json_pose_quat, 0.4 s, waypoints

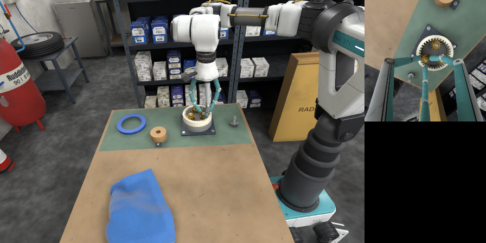R 448 -114 897, 0 0 -100, -6 -100 0, 28, tips 0 -21 200, 17 10 200, -17 10 200. Base. Camera 579 491 1374, -5 -76 -65, -99 12 -6
{"arm": {"position": [0.448, -0.114, 0.897], "rotation": [0.002, 0.999, -0.032, 0.001], "gripper": 0.028, "thumb": [0.000, -0.021, 0.200], "index": [0.017, 0.010, 0.200], "middle": [-0.017, 0.010, 0.200]}, "base": [0.000, 0.000, 0.000]}

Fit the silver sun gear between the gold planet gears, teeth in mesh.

{"arm": {"position": [0.336, -0.100, 0.896], "rotation": [-0.009, 0.987, -0.159, 0.017], "thumb": [0.000, -0.020, 0.200], "middle": [-0.018, 0.010, 0.200]}}
